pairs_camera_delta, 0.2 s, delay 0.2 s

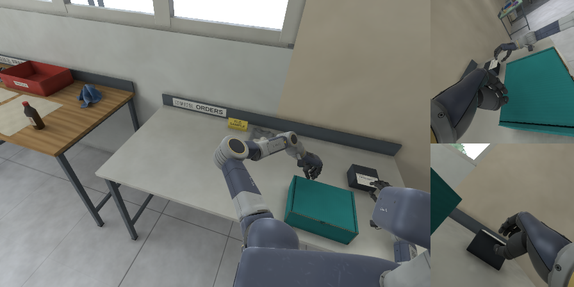R 758 218 1064, 3 -23 97, 6 -97 -24, 30, tips 15 25 125, 21 69 126, 4 70 126, -12 70 121, -28 72 109. L 427 148 986, 14 80 59, -99 12 6, 3, tips 15 -38 125, 21 -56 126, 4 -56 125, -13 -56 122, -27 -59 109. Base. Camera 923, 4 -75 -66

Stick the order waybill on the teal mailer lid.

R: position x=+1 y=-18 z=+24 rotation rx=+1.4 ry=+0.0 rz=+0.3 grip=-1 thumb thumb_x=+0 thumb_y=+0 thumb_z=+0 index index_x=+0 index_y=+1 index_z=+0 middle middle_x=+0 middle_y=+0 middle_z=+0 ring ring_x=+0 ring_y=+0 ring_z=+0 little little_x=+0 little_y=+0 little_z=+0 | L: position x=+0 y=+0 z=+0 grip=+1 thumb thumb_x=+0 thumb_y=+0 thumb_z=+0 index index_x=+0 index_y=+0 index_z=+0 middle middle_x=+0 middle_y=+0 middle_z=-1 ring ring_x=+0 ring_y=+0 ring_z=+0 little little_x=+0 little_y=+0 little_z=+0 | base forward=+0 left=+0 turn_left=+0.0
